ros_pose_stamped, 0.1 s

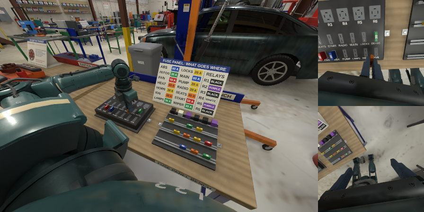R 393 -200 440, 0 0 -100, 0 -100 0, 110. L 290 449 118, 0 0 -100, 2 -100 0, 8. Base. Head 43 40. Camera 92 58 485, 56 52 -64, 68 -73 0
right_pose: {position: {x: 0.3930, y: -0.2003, z: 0.4398}, orientation: {x: -1.000, y: 0.001, z: 0.000, w: 0.001}}
right_gripper: {position: 0.1100}
left_pose: {position: {x: 0.2903, y: 0.4489, z: 0.1182}, orientation: {x: -1.000, y: -0.012, z: 0.001, w: 0.002}}
left_gripper: {position: 0.0078}
base: {forward: 0.0000, left: 0.0000, turn_left: 0.000}
head: {pan: 0.751, tilt: 0.698}

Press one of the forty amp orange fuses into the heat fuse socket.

right_pose: {position: {x: 0.3930, y: -0.2003, z: 0.4401}, orientation: {x: -1.000, y: 0.001, z: 0.000, w: 0.000}}
left_pose: {position: {x: 0.2887, y: 0.4654, z: 0.1092}, orientation: {x: -0.996, y: -0.091, z: 0.002, w: 0.002}}
left_gripper: {position: 0.0000}
base: {forward: -0.0002, left: -0.0001, turn_left: 0.000}
head: {pan: 0.749, tilt: 0.697}
